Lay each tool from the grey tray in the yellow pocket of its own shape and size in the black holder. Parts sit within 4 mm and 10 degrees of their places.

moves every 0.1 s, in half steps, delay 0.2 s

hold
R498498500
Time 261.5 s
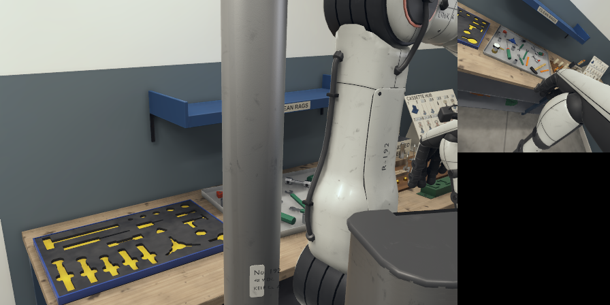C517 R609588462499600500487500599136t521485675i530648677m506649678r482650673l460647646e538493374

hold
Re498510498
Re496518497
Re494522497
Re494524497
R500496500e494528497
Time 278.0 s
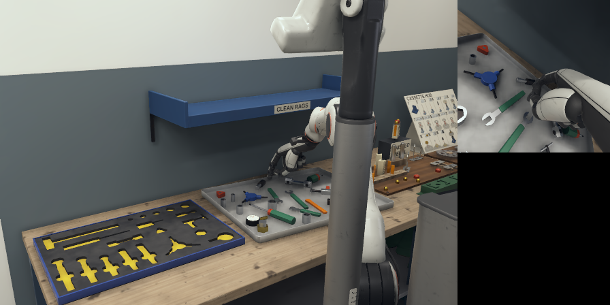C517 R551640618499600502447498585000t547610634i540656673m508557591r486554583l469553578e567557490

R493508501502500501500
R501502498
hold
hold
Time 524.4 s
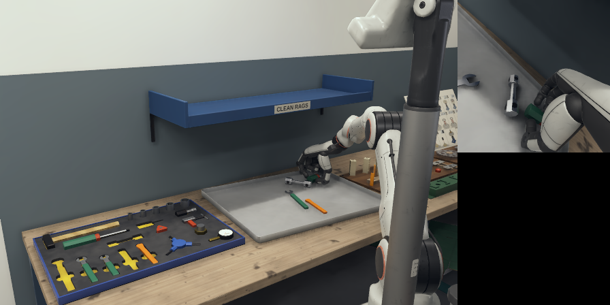C517 R581650648491599509435487575019t524538655i524595657m509562606r486557594l470555585e602567520

Rt500501500i501495500
Rt499498500i500499500
Rt500502499i501497498m500500498r500501498l500500499
Rt501506497i501494496m500499495r500500496l501500496
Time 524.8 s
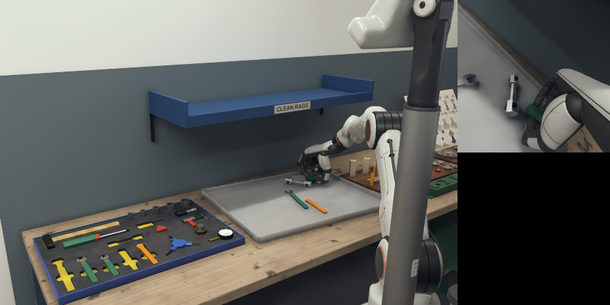C517 R581650648491599509435487575013t524541655i525590657m509562606r486557594l470555585e602567520

Rt501508497i501493497r500500496
Rm500500495r500500496l501501496
R501490498t501509498i501492498m500500495r500500496l501501496
R501484498t501509497m500500496r500500496
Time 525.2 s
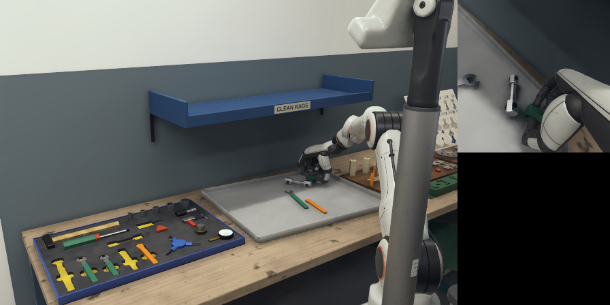C517 R581650648491599509435487575012t524541654i525588655m509561601r486557590l470555581e602567520

R501478498t501510497i501492497m500500496r500501496l500501497
R499482497m500500496r500501496l500501497
R498486499m500500496r500501496l500501497
Rm500501496r499501497l500501497
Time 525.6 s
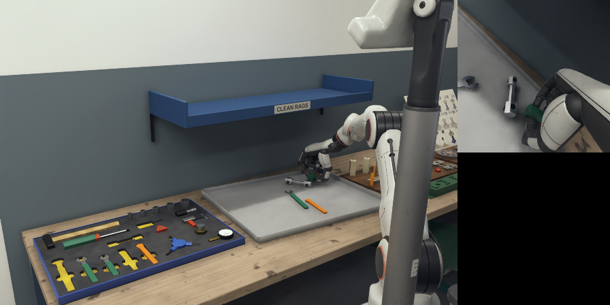C517 R582648648491599509435487575011t525542655i525588656m509561595r486557585l470557577e602567520

hold
Rm500502498r499502498l500501498
hold
hold
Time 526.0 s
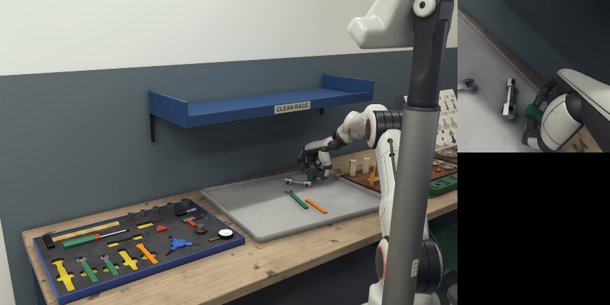C517 R581647648491599509435487575012t525542655i525588656m509563590r486559581l469559573e602567520

R483486489r500502499
R465474477
R436470462501502498500
R418476450
R406484442499502497500
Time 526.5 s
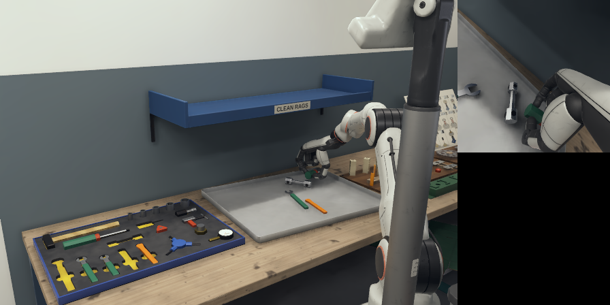C517 R578644646491599509435487575012t525542655i525588656m509564589r486561579l469559572e601564517

R407488440
R407492440498502499500
R405492439498504499500
R405492439
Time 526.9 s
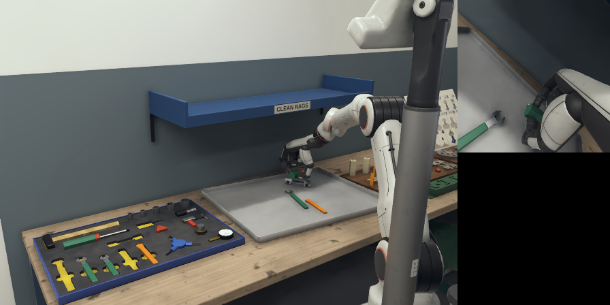C517 R559641635493599510436488576012t524542655i525588656m509564589r486561579l469559572e593554507

R405492439498502499500
R408494438498502499500
R406494437498502499500
R405494439498502499500
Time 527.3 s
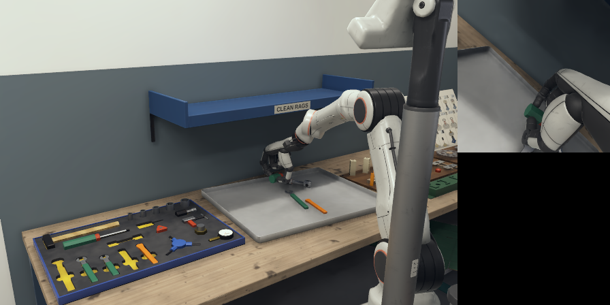C517 R541640623494599509438489577012t524542655i525588656m509564589r486561579l469559572e587548497

R407496440498502499500
R406496437
R408494438499502502500
R410496439499504502500
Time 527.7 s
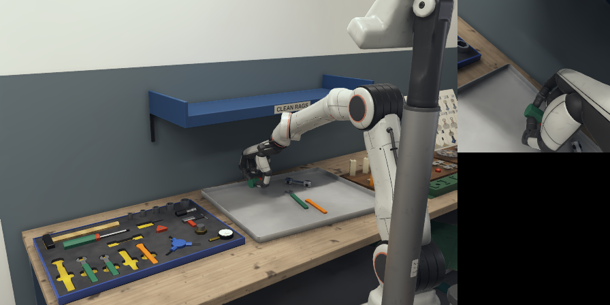C517 R518639608495600508439491579012t524542655i525588656m509564589r486561579l469559572e581545489

R410496439
R406498437500502500500
R406498437500504500500
R407498436
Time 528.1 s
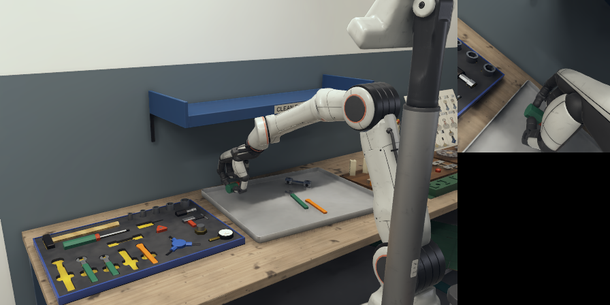C517 R498639595495600508441491580012t524542655i525588656m509564589r486561579l469559572e577544484

R411498438499502502500
R411498438501502503500
R411498438502504501500
R409500437502504501500
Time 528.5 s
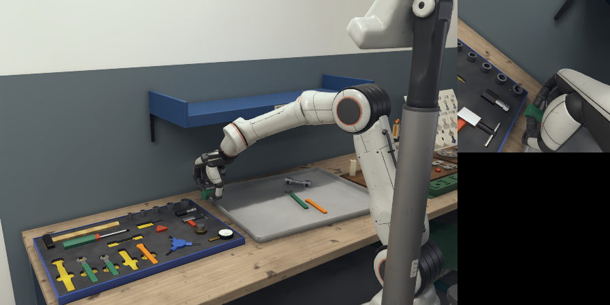C517 R478639582496600508443491582012t524542655i525588656m509564589r486561579l469559572e570545480

R409500437
R412502436503502504500
R414502437
R412506436503502504500
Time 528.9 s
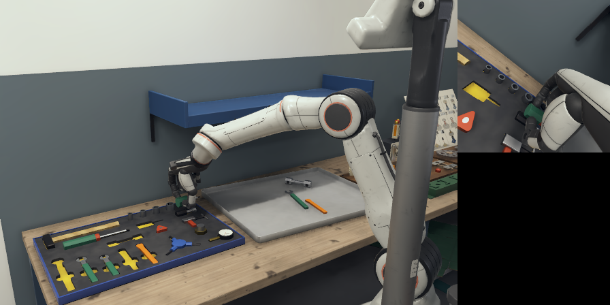C517 R458640568496599510445490583012t524542655i525588656m509564589r486561579l469559572e562547479

R416510440504504502500
R433516451
R453516464
R476512481501500503500
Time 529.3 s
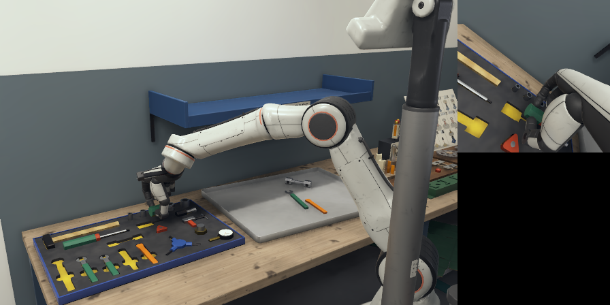C517 R438641555496599512447487584012t524542655i525588656m509564589r486561579l469559572e551552476

R491508491t502510496i501493498
hold
hold
hold
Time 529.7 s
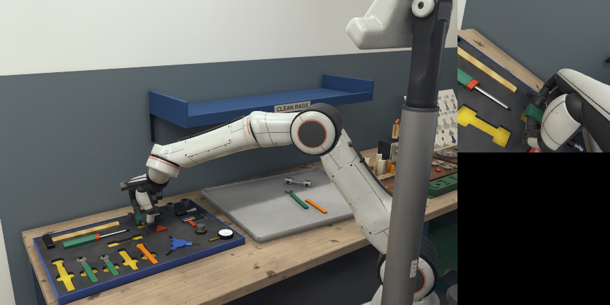C517 R431645550495599513448486584012t525542655i525588656m509564589r486561579l469559572e546555476

hold
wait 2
R504498500
hold
hold
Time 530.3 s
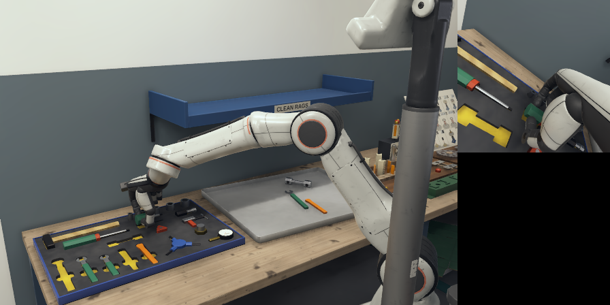C517 R431645550495599513448486584013t525542655i525588657m509564589r486561579l469559572e546554476

hold
R504500502501500498500
R505502503499498497500
R504504502
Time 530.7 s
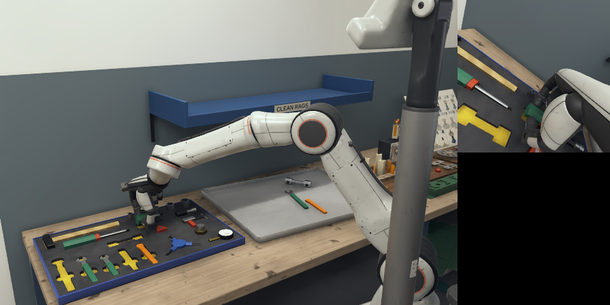C517 R431645550495599513448486584012t525542655i525588657m509564589r486561579l469559572e547554476

R503504499
R501506498
R501506498
R503504499
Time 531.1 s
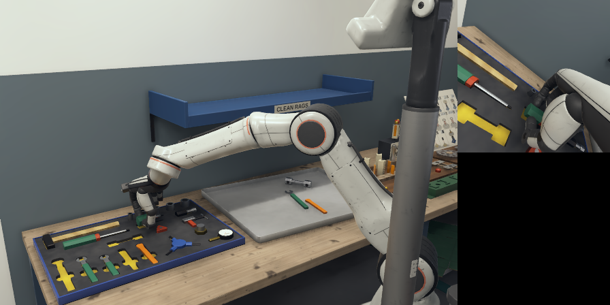C517 R432646551496599512447487584012t525542655i525588657m509564589r486561579l469559572e546555476

hold
R503500499
hold
hold
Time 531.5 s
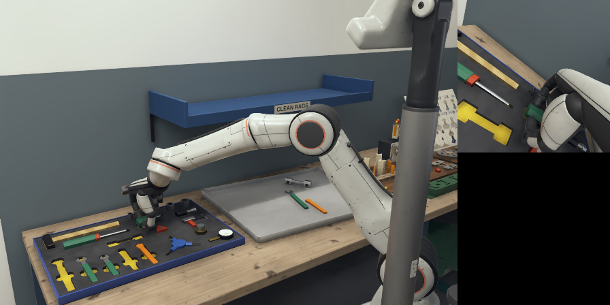C517 R432648550496599512447487584012t525542654i525588657m509564589r486561579l469559572e546555476

hold
R503492499
R503488499499500502500
R503488499495498509500
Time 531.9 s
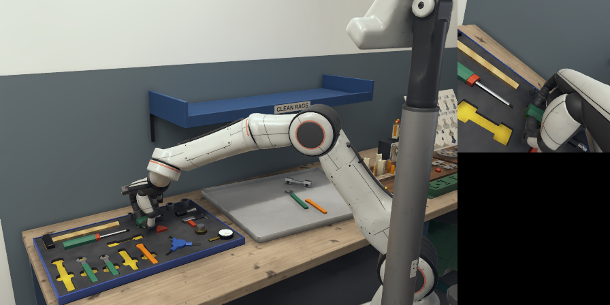C517 R432648550496599512447487584012t525542654i525588657m509564589r486561579l469559572e546555476

R503494499492496516500
hold
hold
R501500498499500502500
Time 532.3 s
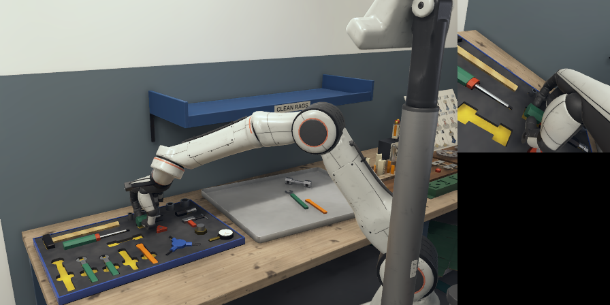C517 R431647550492599510447487584012t525542654i525588657m509564589r486561579l469559572e548554477

R503502499
R503504499
R503504499
R503502499
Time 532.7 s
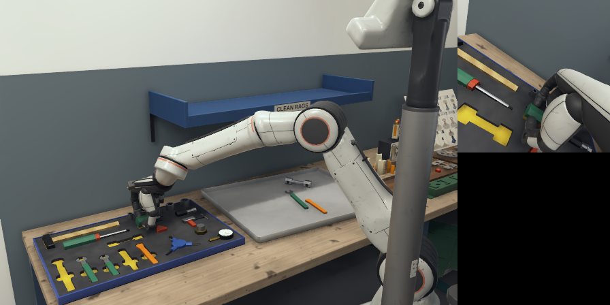C517 R431647550488599508447487583012t525542654i525588657m509564589r486561579l469559572e549553477

R503500499
hold
hold
hold
R503498499501500498500t500505498i501496498
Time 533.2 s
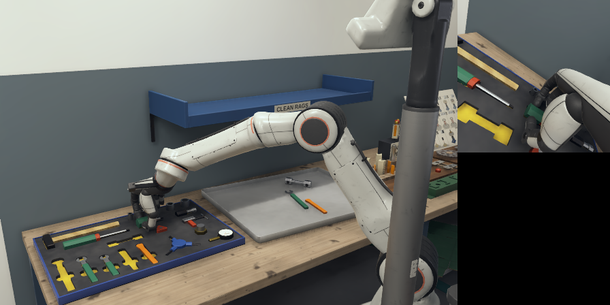C517 R431648550488599508447487583012t525542654i525588657m509564589r486561579l469559572e548554477

Rt501500500i500499500
R501496498499500502500t500499500i500501500
Rt500498500i500501500
Rt500498500i500502500
Rt500497500i500503500
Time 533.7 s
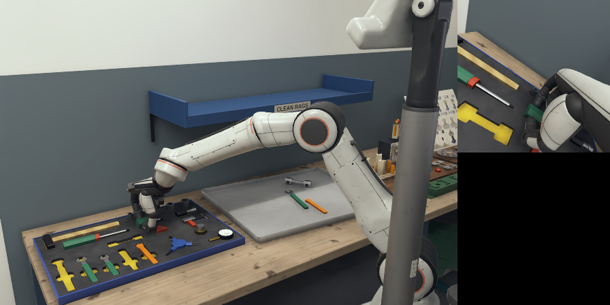C517 R431648550488599508446487583014t526541655i525589657m509564589r486561579l469559572e548554477

R503494499t499495500i499506499m500499506r500498505l501498505
R504490500t498498500m500498510l500498504
R516482504500502500500t499500500m500498510r500498509l501498508
R533474510501506498500m500500508r500498507l500499505
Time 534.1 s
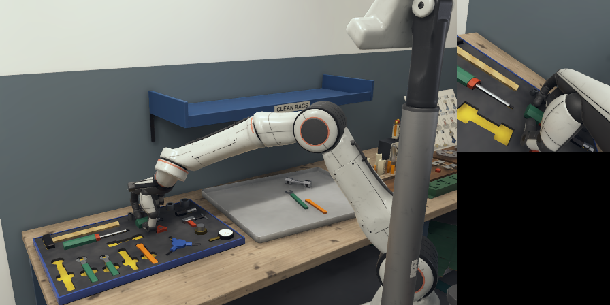C517 R431648550488599508447487584018t526538655i525592657m509564590r486561580l469559572e548554477

R557472525501512498500m500500506r500500505
R578478541500518500500i500499500r500500503l500500502
R592484553500520500500r500500503l501500502
R593490555501520498500l501500502
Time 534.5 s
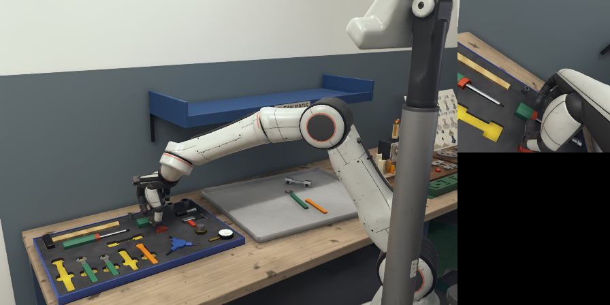C517 R438644553489599509450487586020t524537655i524596656m509562603r486558590l469556580e553551476

R593496555501520498500r500499502l501500502
R592500557501520498500
R596500559499520497500l500499502
R594498558499520497500
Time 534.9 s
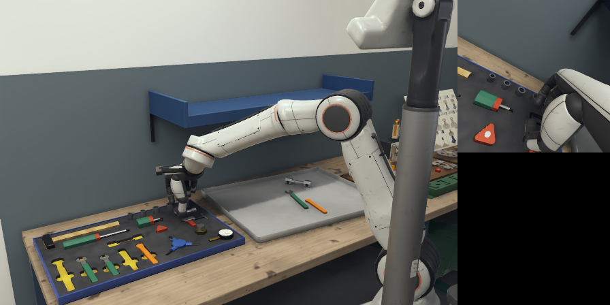C517 R457642565490599510464487592020t524537655i524596656m509561605r486557593l470556583e561546476

R592498557502520496500
R592498557502520496500
R592500557501520498500
R591500559501520498500
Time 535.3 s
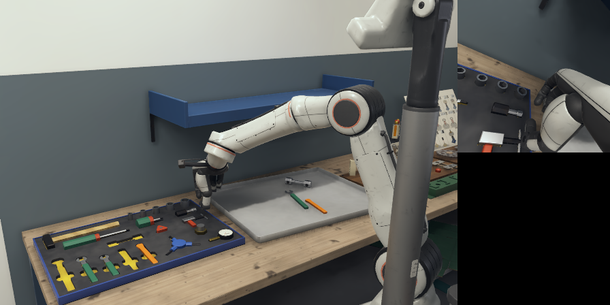C517 R478642578493599511478487597020t524537655i524596656m509561605r486557594l469555585e568544477

R591500559501520498500
R592500557501520498500
R594500558502520496500
R592498557502520496500
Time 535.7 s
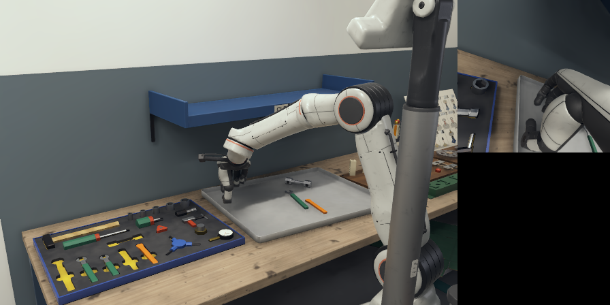C517 R495642589495599512491488599020t524537655i524596656m509561605r486557594l469555585e572544479

R591498559501520498500
R591500559501520498500
R591500559501520498500
R589498558501520498500
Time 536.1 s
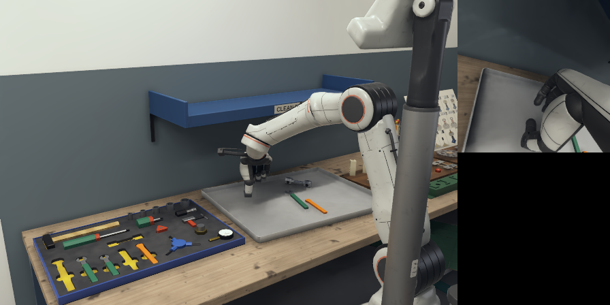C517 R517643604498599513507488599020t524537655i524596656m509561605r486557594l469555585e575544483

R592498557502520496500
R591500559502520496500
R590498561501522498500
R590500561501522498500
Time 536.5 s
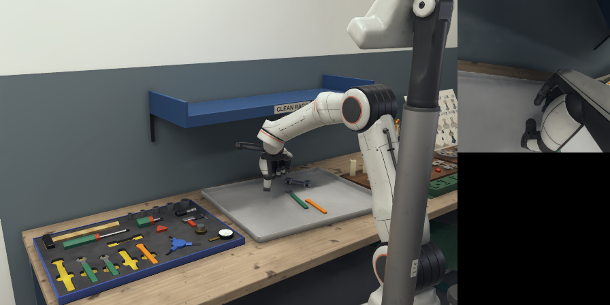C517 R537643617500599512521488597020t524537655i524596656m509561605r486557594l469555585e578546489

R588502560502520496500
R585504558502518496500
R564504550501516498500
R548506538499512497500
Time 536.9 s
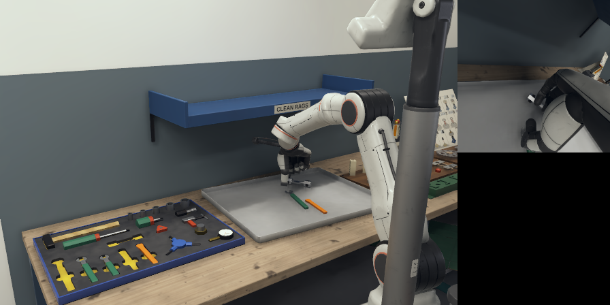C517 R557643630503599511536488592020t524537655i524596656m509561605r486557594l469555585e580550498

R524506524499508497500
R510504512
hold
R500498500
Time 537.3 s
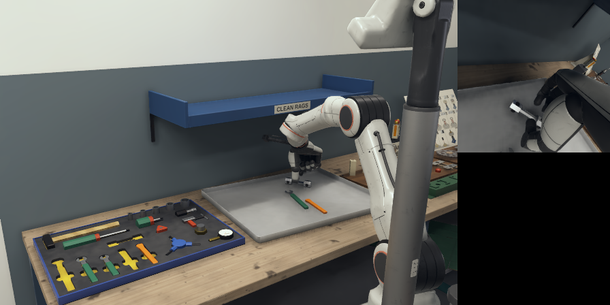C517 R568645639505599509544490589020t524537655i524596656m509561605r486557594l469555585e581555505

hold
R501498498500500500500
hold
R501498498
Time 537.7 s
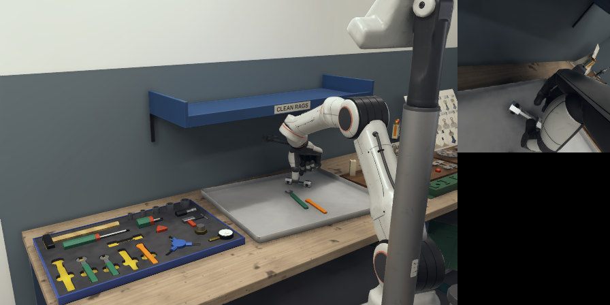C517 R568645640505599510545489589020t524537655i524596656m509561605r486557594l469555585e581555506

hold
hold
R499500497
hold
R498498499
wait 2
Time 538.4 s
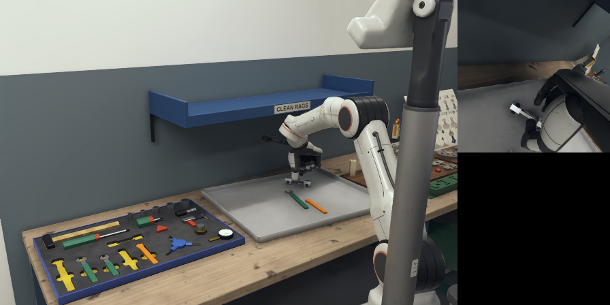C517 R568646639505599510545489589020t524537655i524596656m509561605r486557594l469555585e581555506

hold
R501512498496500503500t500505500i501495500
R501522498493500505500
R503526499491500504500i501495500
R503518499494500503500t500502500i500498500
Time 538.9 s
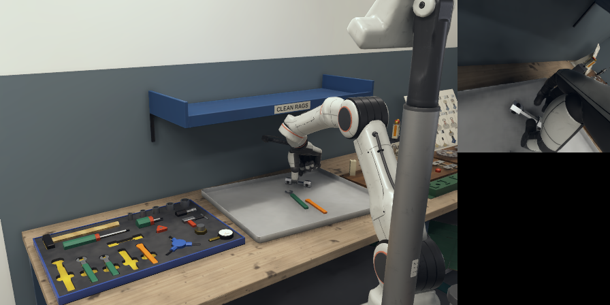C517 R567646639505600509545490589018t524538655i524594656m509561605r486557594l469555585e581556506

R501512498496500503500
R499508497496500503500t500499499i500498499l501501499
Rt500503498i501494498m500500497r500501497l501501497
R501500498t499500500i500499500m500501501r500501500l501500500
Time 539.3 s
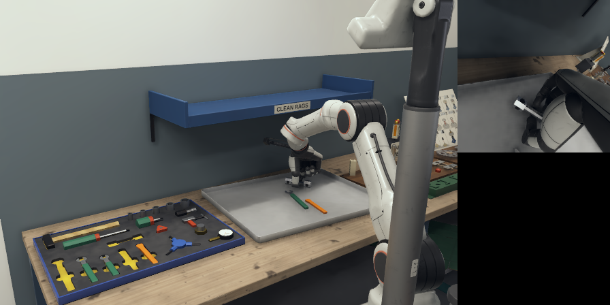C517 R567651639502600503545496589011t525543655i525590656m509561605r486557594l469555585e581558509

Rt500501501i500502501r500500501l500500501
Ri499503501
Rt500502501i500498501
Rt500505500i500495500
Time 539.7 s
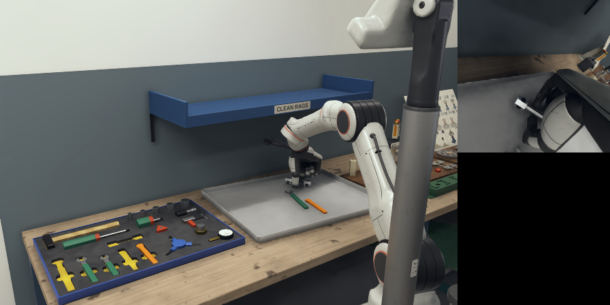C517 R567652639501600502545497589010t524544654i525588656m509562605r486557594l470556584e581558510

Rt500505500
Rt500504500i501495500
Ri501495500
Rt500502500i501495500
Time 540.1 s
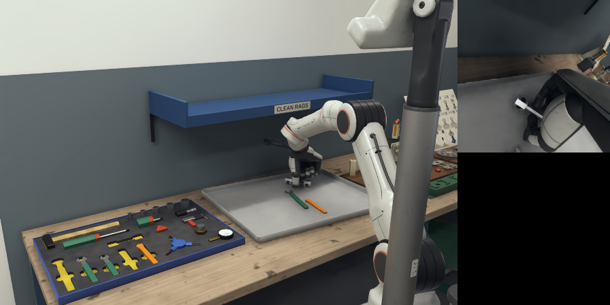C517 R567652639501600502545497589004t524548655i525585657m509562606r486557594l470556585e581558510

Rt500503500i500499500
Rt500502498i500497498m500500499r500500499l500500499
Rt501506496i501493496m500499495r500500496l500500496
Rt502509495i502489494l501501496
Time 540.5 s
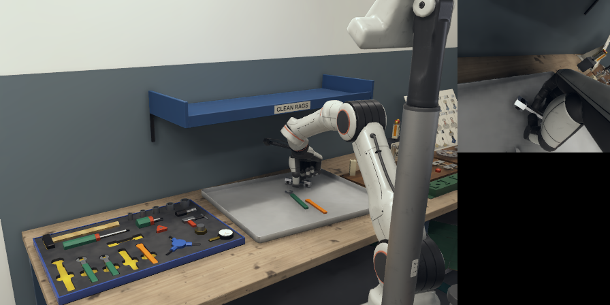C517 R567652639501600502545497589001t524550655i526581657m509562606r486557594l470556585e581558510

R500496500m500500495r500500496l501501496
R500488500503500499500t501510496i502490495m500500495r500500496l501501497
R501482498504500497500r500500496l500501497
R501480498505500498500m500500496r500501496l500501497
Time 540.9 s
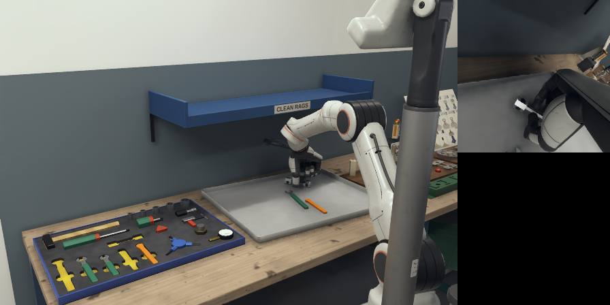C517 R567652639501600502545497589000t525551654i526580656m509562600r486557590l470557580e581558510

R501482498505500498500m500500496r500501496l500501497
R499486497m500500496r499501496l500501497
Rm500500496r499501496l500501497
R501496498
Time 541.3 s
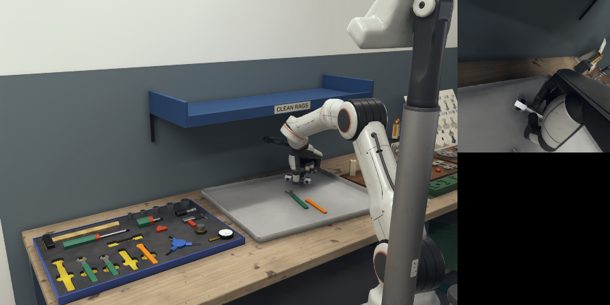C517 R567649639503600506545494589000t524551654i527580656m509562594r486558584l470558576e581557508

Rm500502498r500502498l500501498
hold
hold
R487492482503498499500m500501499r499502499
R468488463504492500500
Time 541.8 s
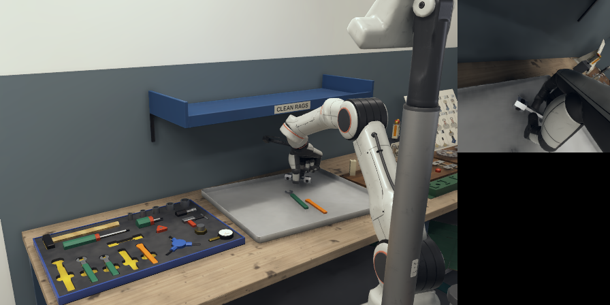C517 R567648639503600506545493589000t524551654i527580656m509563590r486559580l469560572e581556508

R443486445502488501500
R428488435500484500500
R416490431500484500500
R413492429497484501500
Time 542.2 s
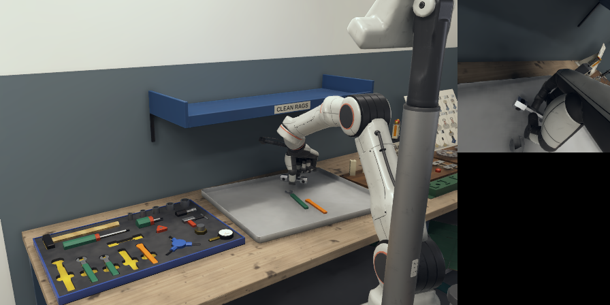C517 R561647632502600508540492591000t524551654i527580656m509564589r485561579l469560572e580552501

R411494429497482501500
R413494429497482501500
R415496430497482501500
R415496430495482502500
